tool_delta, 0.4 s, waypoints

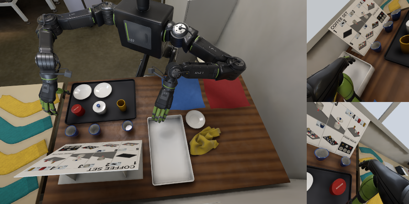R -466 650 314, 0 100 -1, -28 -1 -96, 96, tips 15 -15 121, 21 109 122, 4 109 124, -13 110 120, -28 108 100. L 39 679 302, -1 100 -1, 38 2 92, 96, tips 15 28 114, 21 -121 114, 4 -122 116, -13 -122 112, -28 -116 93. Base. Camera 802, 1 90 44, 100 -1 0

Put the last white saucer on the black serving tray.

R500500500t500500500i500500500m500500500r500500500l500500500 L349539518500500485500t500500500i500499499m500499499r500500499l499497497
